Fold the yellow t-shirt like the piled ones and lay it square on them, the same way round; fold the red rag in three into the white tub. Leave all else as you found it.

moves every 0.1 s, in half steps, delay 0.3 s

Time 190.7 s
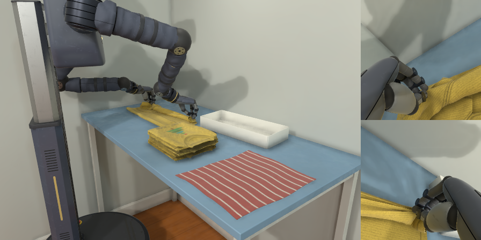C517 R514602585525596511588472539000t515552620i523554625m503554625r488549622l473551609e502509514 L459598642527591531440541431000t515453621i521442625m504445625r488449622l472447609e352557593

R504490502498498504500e506498487 L511472507
R507490503498496504500 L514472508499498503500
R509488506498494504500 L517470513498498504500
R510488508499496506500e505498490 L521468515
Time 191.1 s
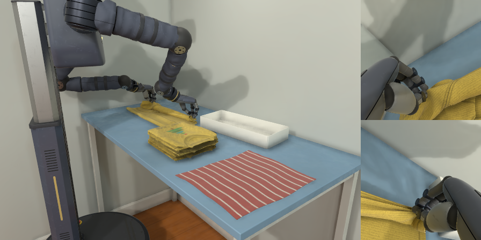C517 R514601585524597510588474540000t515552620i523554625m503554625r488549622l473551609e502508513 L460595642527591530440541431000t515453621i521442625m504445625r488449622l472447609e353557595

R512490509499496506500e507500484 L525470517497500502500
R514492508497494507500e506498487 L528474518
R517492508497494507500e505494492 L530478521498498504500
R515494509499496506500 L530484521
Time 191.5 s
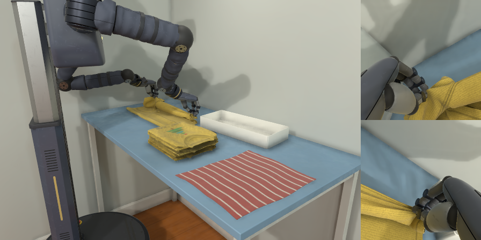C517 R516599587520597510587477543000t515552620i523554625m503554625r488549622l473551609e503507511 L464588645525592529440539430000t515453621i521442625m504445625r488449622l472447609e357558600

R515496509498496504500 L530488521498500501500
R512496509498496504500 L529492520498500501500
R511496507498496504500 L525494517
R509498506e500508493 L520496513498500501500
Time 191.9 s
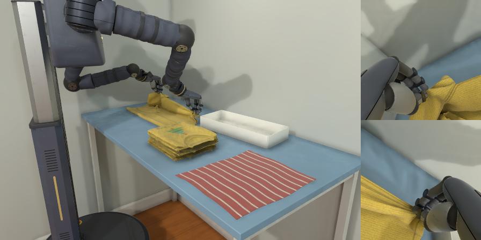C517 R519597588516598508587482547000t515552620i523554625m503554625r488549622l473551609e504506509 L470584649523593528440536429000t515453621i521442625m504445625r488449622l472447609e365560606

R508500505e499514491 L514498508
R504502502499500503500e499514491 L509498506
R503498501
hold
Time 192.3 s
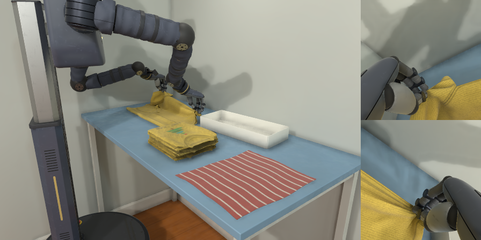C517 R521597590513599507586485550000t515552620i523554625m503554625r488549622l473551609e504505509 L476582653522594527440534428000t515453621i521442625m504445625r488449622l472447609e372561610

hold
hold
hold
hold
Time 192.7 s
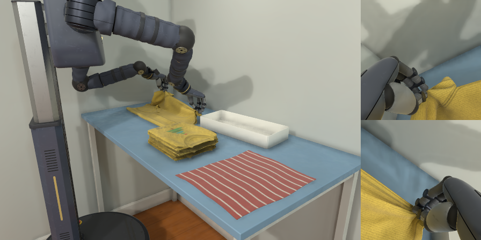C517 R522597590512599507586486550000t515552620i523554625m503554625r488549622l473551609e504507508 L477582654522594526440534428000t515453621i521442625m504445625r488449622l472447609e373561611

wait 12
L500500500
hold
hold
R504504502 L507504503
R507508503 L512510509498498501500
R508510505 L516514511
R508508505 L516514511498500501500
R508508505 L515514509498500501500
R505508504 L512514509498500501500
